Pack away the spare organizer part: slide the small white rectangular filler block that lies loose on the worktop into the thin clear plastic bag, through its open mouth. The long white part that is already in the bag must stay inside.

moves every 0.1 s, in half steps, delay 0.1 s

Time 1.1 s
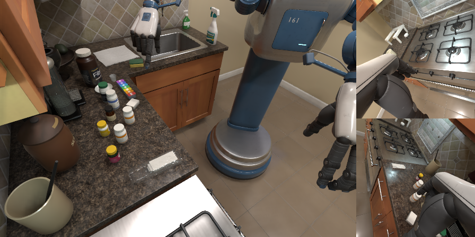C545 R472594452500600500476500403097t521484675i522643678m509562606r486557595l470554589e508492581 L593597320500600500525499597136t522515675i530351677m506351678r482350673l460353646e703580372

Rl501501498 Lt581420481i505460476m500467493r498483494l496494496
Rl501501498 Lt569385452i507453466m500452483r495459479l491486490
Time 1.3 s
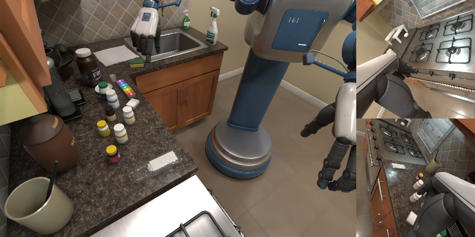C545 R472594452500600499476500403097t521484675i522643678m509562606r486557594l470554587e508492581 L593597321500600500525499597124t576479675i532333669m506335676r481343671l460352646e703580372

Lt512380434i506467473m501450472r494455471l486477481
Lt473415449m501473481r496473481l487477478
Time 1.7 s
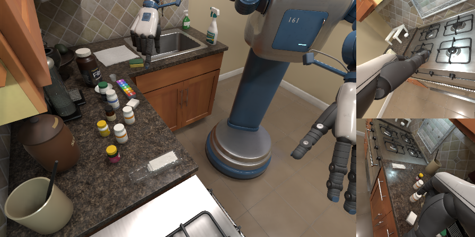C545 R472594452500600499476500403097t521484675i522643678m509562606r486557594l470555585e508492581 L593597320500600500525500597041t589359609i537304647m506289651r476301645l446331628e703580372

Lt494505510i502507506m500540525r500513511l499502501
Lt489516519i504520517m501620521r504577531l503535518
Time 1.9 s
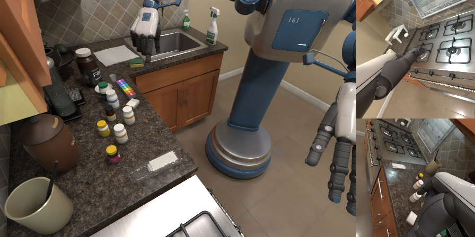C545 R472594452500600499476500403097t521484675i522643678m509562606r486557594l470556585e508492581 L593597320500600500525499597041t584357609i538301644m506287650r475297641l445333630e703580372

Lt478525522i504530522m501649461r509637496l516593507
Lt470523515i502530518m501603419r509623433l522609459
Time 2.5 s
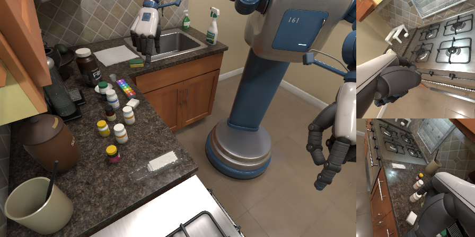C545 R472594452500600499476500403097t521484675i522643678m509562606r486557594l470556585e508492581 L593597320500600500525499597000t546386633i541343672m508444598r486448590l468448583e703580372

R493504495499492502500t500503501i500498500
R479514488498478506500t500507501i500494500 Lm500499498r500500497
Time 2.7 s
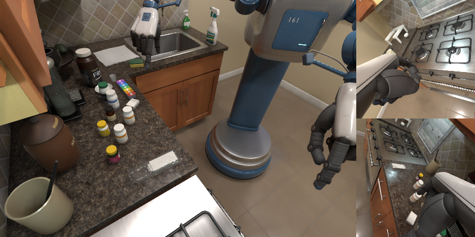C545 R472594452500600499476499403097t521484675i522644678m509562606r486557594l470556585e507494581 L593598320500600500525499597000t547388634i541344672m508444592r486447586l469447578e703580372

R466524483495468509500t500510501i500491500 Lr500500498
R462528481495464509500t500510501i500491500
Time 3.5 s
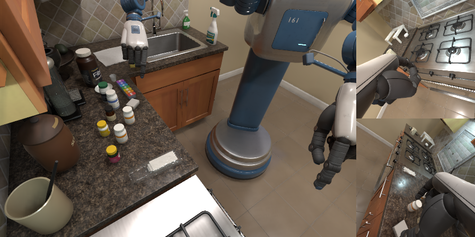C545 R457606444491599491525493403059t521510677i522619678m509562606r486557594l470556585e491524576 L593598320500600500525500597000t547389634i541344672m508443591r486447583l469447577e703580373

R468534483495466509500t500510500i500495500
R470536484495464509500t500510500i500495500
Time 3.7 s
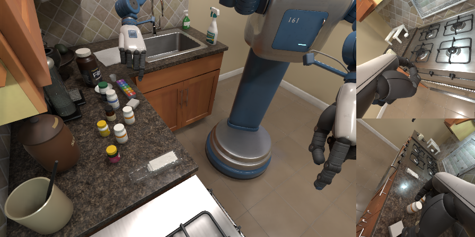C545 R453610441489599487537492407049t521516677i522612678m509562606r486557594l470556585e489529573 L593598320500600500525500597000t547389634i541344672m508443591r486447583l469447577e703580372

R470536484496464509500t500501500i500496500m500500499r500500499
R472536485496466509500t501511499i501483498m500500496r500500497l500500497
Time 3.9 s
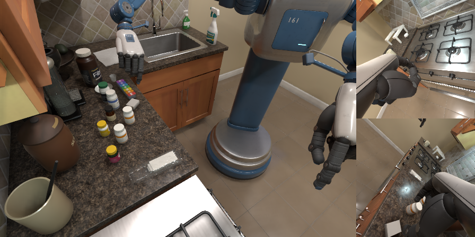C545 R450614440488598484549492413042t521522677i522610678m509562606r486557594l470556585e486533568 L593598320500600500525500597000t547389634i541344672m508443591r486447583l469447577e703580373

R473540487496466509500t500500499i500499500m500500499r499500500l500499500
R475542488496466509500t500503500i500499500m500500501l500500501
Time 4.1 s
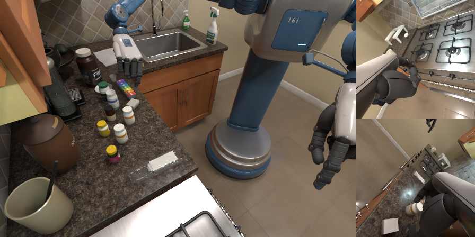C545 R445619437487597480562492422033t522527676i522601677m509562603r486557592l470556583e483536564 L593598320500600500525500597000t547389634i541344672m508443591r486447583l469447577e703580373

R478544490496466509500t499498501i499507501r500500502
R480544490496466509500
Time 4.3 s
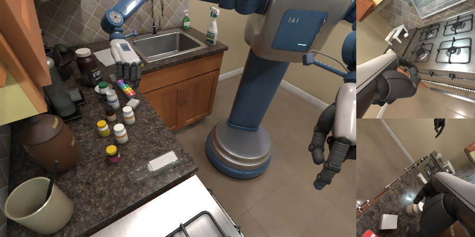C545 R443623436487597478570493429037t522525676i522605678m509562605r486557594l470555585e481539559 L593598320500600500525500597000t547389634i541344672m508443591r486447583l469447577e703580372

R483546494496464509500
R484548496496464509500
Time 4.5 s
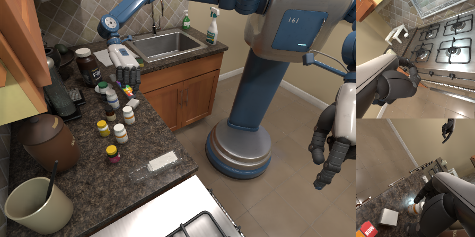C545 R441629435487596473580495441038t521525677i521607678m509562605r486557594l470556585e479541554 L593598320500600500525500597000t547389634i541344672m508443591r486447583l469447577e703580373

R491550496496466509500
R494548498496468509500
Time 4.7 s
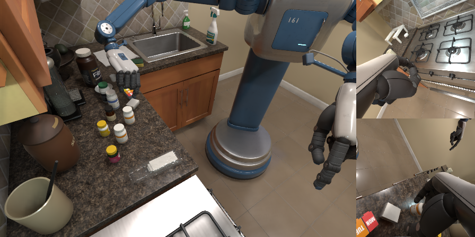C545 R439633434487595471586496449038t521525677i521607678m509562605r486557594l470556585e477543549 L593598320500600500525500597000t547389634i541344672m508443591r486447583l469447577e703580373

R500534500497476507500
R501514503
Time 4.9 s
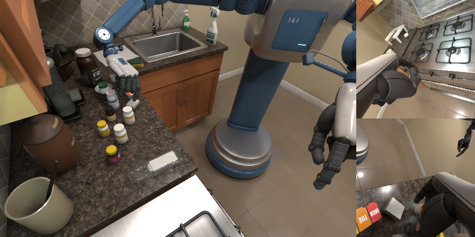C545 R439639433488594468591498459038t521525677i521607678m509562605r486557594l470556585e476545546 L593598320500600500525500597000t547389634i541344672m508443591r486447583l469447577e703580373

hold
hold
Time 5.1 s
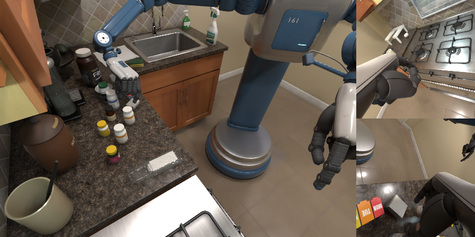C545 R438640433488594467592498462038t521525677i521607678m509562605r486557594l470556585e476545546 L593598320500600500525499597000t547389634i541344672m508443591r486447583l469447577e703580372

hold
hold
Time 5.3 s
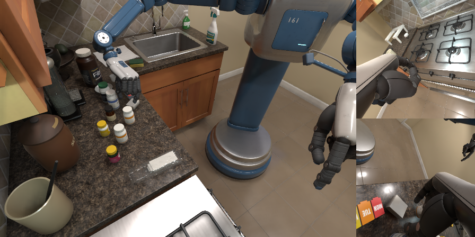C545 R439640434488594468592499461038t521525677i521607678m509562605r486557594l470556585e476545546 L593598320500600500525499597000t547389634i541344672m508443591r486447583l469447577e703580373

hold
R504496501
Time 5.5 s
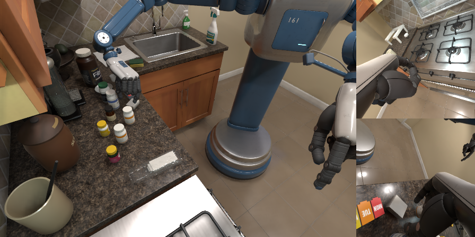C545 R439640433488594468592499461038t521525677i521607678m509562605r486557594l470556585e476545546 L593598320500600501525499597000t547389634i541344672m508443591r486447583l469447577e703580373

hold
hold
R503496503
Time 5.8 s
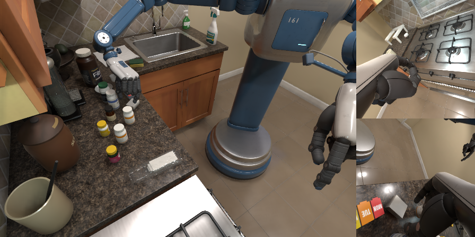C545 R439640434488594468592499461038t521525677i521607678m509562605r486557594l470556585e476545546 L593598320500600500525499597000t547389634i541344672m508443591r486447583l469447577e703580373

hold
R506498507
R516504521
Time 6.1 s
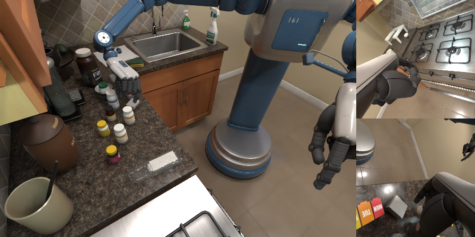C545 R439640434488594468592499461038t521525677i521607678m509562605r486557594l470556585e476545546 L593598320500600500525499597000t547389634i541344672m508443591r486447583l469447577e703580372

R523514536500498500500
R522530538
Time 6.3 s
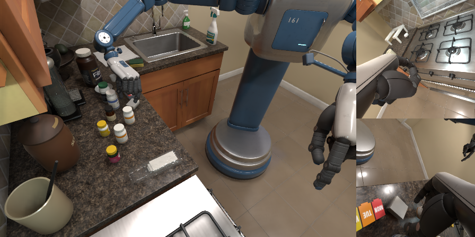C545 R440641436488594468592499461038t521525677i521607678m509562605r486557594l470556585e477543549 L593598320500600501525499597000t547389634i541344672m508443591r486447583l469447577e703580372

R517542528
R511546515
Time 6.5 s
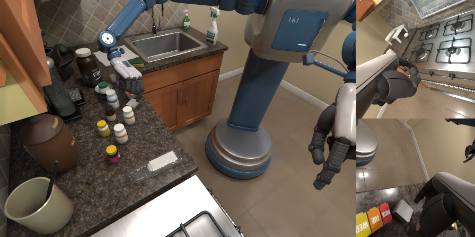C545 R442644440488594468592499462038t521525677i521607678m509562605r486557594l470556585e478543550 L593597321500600500525499597000t547389634i541344672m508443591r486447583l469447577e703580373

R505540508
R503520503
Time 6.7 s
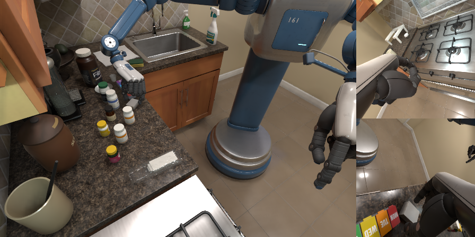C545 R443651441488594468592498462038t521525677i521607678m509562605r486557594l470556585e477544549 L593598320500600500525499597000t547389634i541344672m508443591r486447583l469447577e703580373

R503504503502500501500
Rt501500500
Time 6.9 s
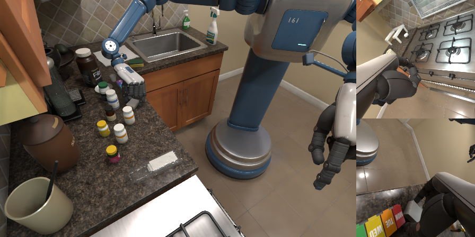C545 R443651441488594468592499462038t520525677i521607678m509562605r486557594l470556585e477544549 L593598320500600501525499597000t547389634i541344672m508443591r486447583l469447577e703580373

hold
Rt502505500i500497500 L501498503500502500500
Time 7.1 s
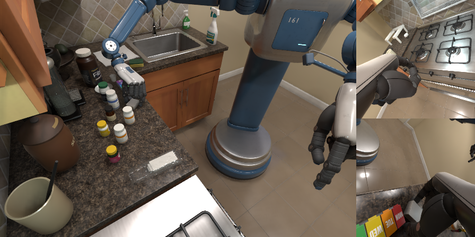C545 R443651441488594468593499462038t520525677i521607678m509562605r486557594l470556585e477544549 L593598320500600500525499597000t547389634i541344672m508443591r486447583l469447577e703580372

Rt502508500i500493500 L492500499497508501500
Rt502512500i500490500 L482504497495514502500
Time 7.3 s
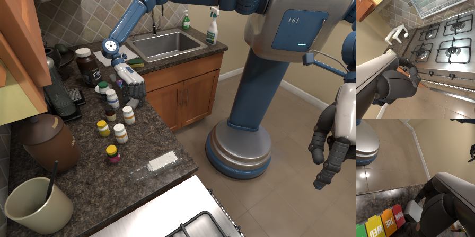C545 R443651441488594468593499462036t520526677i522606678m509562605r486557594l470556585e477544549 L593598320500600500526499597000t547389634i541344672m508443591r486447583l469447577e703580373

Rt501513500i500489500 L474508496493518502500
Rt501506500i500494500 L469510497493520502500
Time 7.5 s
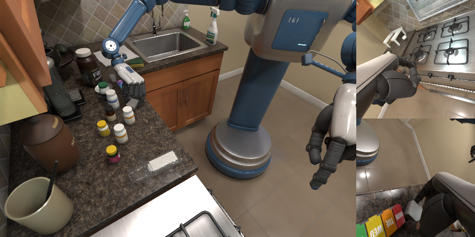C545 R443651441488594468592499462026t520533677i522600678m509562605r486557594l470556585e477544549 L590598320500600498532501595000t547389634i541344672m508443591r486447583l469447577e702580373

Rt501502499 L467510496492522503500
Rt502508498i501491498m500500498r500500498l501500498 L467512498492522505500
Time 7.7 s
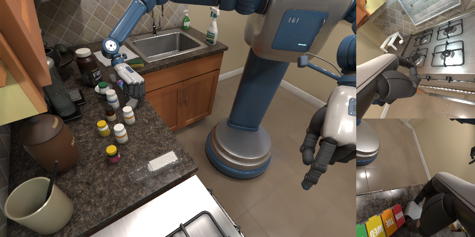C545 R443651441488594468592499462024t520535678i522598679m509562605r486557594l470556585e477544549 L586600319500600496539503592000t547389634i541344672m508443591r486447583l469447577e701581373

Rt502516496i502484496m500500495r500500496l501500496 L467514498490522505500
Rt502520495i502480494r500500496 L467514496490524503500
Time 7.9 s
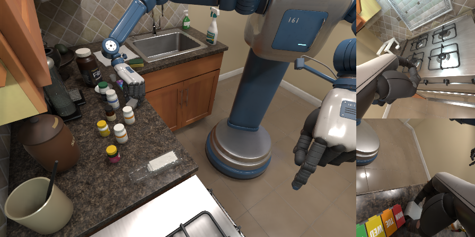C545 R443651441488594468593499462023t521535677i522597679m509562604r486557593l470556584e477544549 L582601319498600494546506589000t547389634i541344672m508443591r486447583l469447577e701582373

Rt502520495m500500495r500500496l501501496 L469514497492524503500
R504494501t502520495i502481495m500500496r500500496l501501496 L468514499492522505500
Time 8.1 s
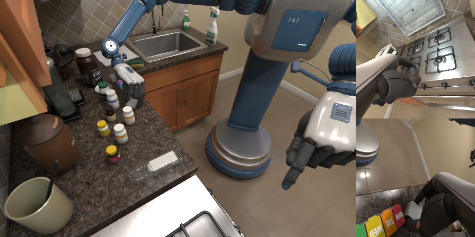C545 R443651441488594468592499462022t520535677i522596678m509562600r486557590l470556581e477544549 L579603318498600491554509584000t547389634i541344672m508443591r486447583l469447577e700582374

R504480500m500500496r500500496 L470516501492522505500
R507460498t502517496i502484496m500500496r500501496l500501497 L470516499492522505500
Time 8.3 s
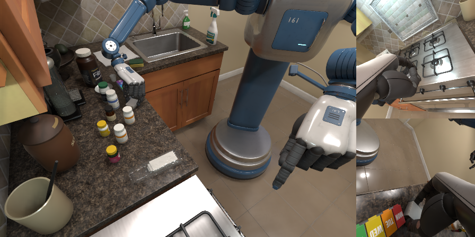C545 R443651441488594469592499462022t521536676i521596678m509562598r486557587l470557579e477544549 L575605318496599488560512579000t547389634i541344672m508443591r486447583l469447577e700584374

R516438491501502498500t501511498i501490498m500500496r500501496l500501497 L472518500492524505500
R529428481504506495500t501510498i501491498m500500496r499501496l500501497 L471520502492524505500e494508504
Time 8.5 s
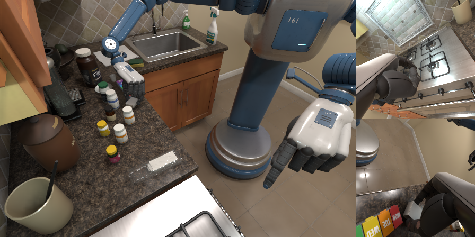C545 R444647441488594468592499462022t521535676i521596678m509562595r486557585l470557577e478542551 L571607317494599486566514574000t547389634i541344672m508443591r486447583l469447577e699585375

R547432460510512491500t501511498i501490498m500500496r499501496l500501497 L473522503492522505500
R563442441513516488500t501510498i501491498m500501497l500501497 L473522503492522503500
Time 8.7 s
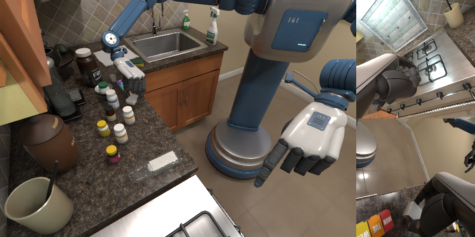C545 R447639438489595471591498459022t521535677i521597678m509562592r486558583l470558575e478541552 L568609317492598484572517567000t547389634i541344672m508443591r486447583l469447577e699585375

R573460425516518485500t501511498i501489498m500502498r500502498 L473524503492522503500
R573474416516520485500t501513497i502488497m500502498l500501499 L473524503490524505500
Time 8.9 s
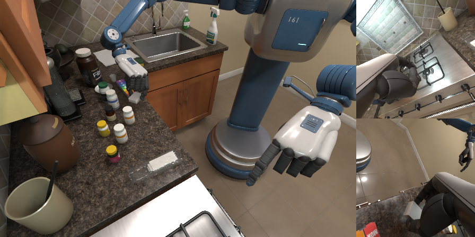C545 R456633430493597478587496452023t521535677i521597678m509563590r486558580l469559573e477542549 L564612317490598482578519559000t547389634i541344672m508443591r486447583l469447577e698586375

R572486412516520485500t501514497i502486497r500502499 L475526503492524505500
R569490409516520487500t501516496i502484496r499502499 L478528507492522505500
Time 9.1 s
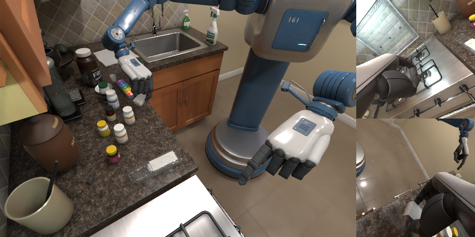C545 R461632423496599484584495447023t521536676i521597678m509564589r486559580l469559572e475545542 L562615317488597480582521553000t547389634i541344672m508443591r486447583l469447577e698587376

R567494408514520486500t502518496i503482496 L480528507492522503500
R567496408514520486500t502520495i503480495 L482530508492522503500
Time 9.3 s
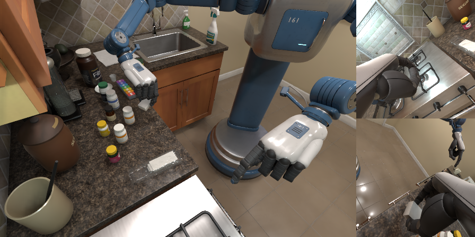C545 R470632412501600491579494439023t521536676i521597678m509564589r486561579l469560572e474548534 L558619318485596478587523544000t547389634i541344672m508443591r486447583l469447577e698589376

R567498410514520486500 L482528508492524503500
R565498407514520486500 L484530509492524503500
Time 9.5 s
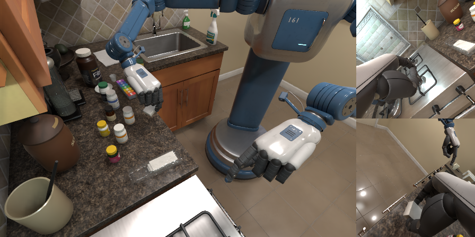C545 R477632402506600497574494433023t521536676i522596678m509564589r485561579l469560572e473551526 L556622318483596477590525536000t547389634i541344672m508443591r486447583l469447577e698590377

R565500407514520486500e498526405 L486530510492522505500
R565502407513520488500e501520402 L487532512492522505500
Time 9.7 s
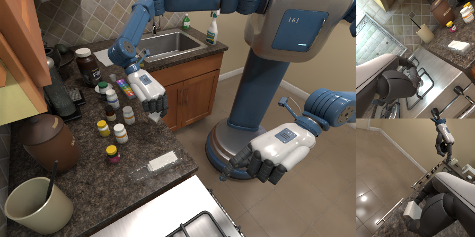C545 R482632395510599501570494429023t521536676i521596678m509564589r485561579l469560572e473554517 L554624319481595476592526530000t547389634i541344672m508443591r486447583l469447577e697591377

R567502410513520488500 L489534513492522503500
R568504412513520488500 L491534514494524504500
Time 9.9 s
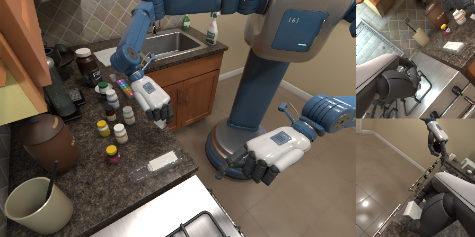C545 R489633386515599506564495424023t521536676i521596678m509564589r485561579l469560572e473556507 L552628320478594475593528522000t547389634i541344672m508443591r486447583l469447577e697592378

R569510415513520488500 L491534514494524504500
R569514419513520488500 L493534512492522503500
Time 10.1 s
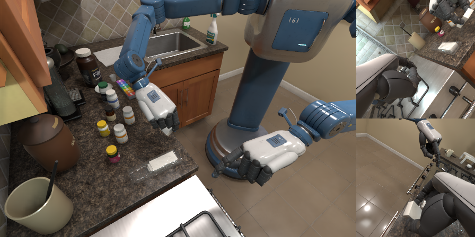C545 R496633377521597511558496419023t521536676i521596678m509564589r485561579l469560572e474558498 L551632321475593475595529513000t547389634i541344672m508443591r486447583l469447577e697594378

R566520433509514493500 L495530513493520502500
R558522449504508495500e516518440 L498526512495518502500
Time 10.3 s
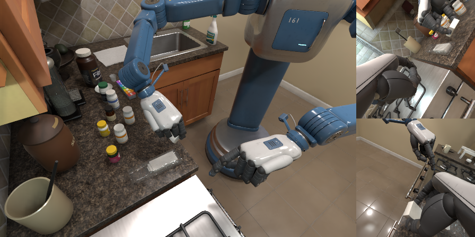C545 R504635368526595515553498415023t521536676i521596678m509564589r485561579l469560572e476560490 L550636322472592474595530505000t547389634i541344672m508443591r486447583l469447577e697595379

R545526472e512512464 L498514510
R530526490497502501500 L502504505499504502500
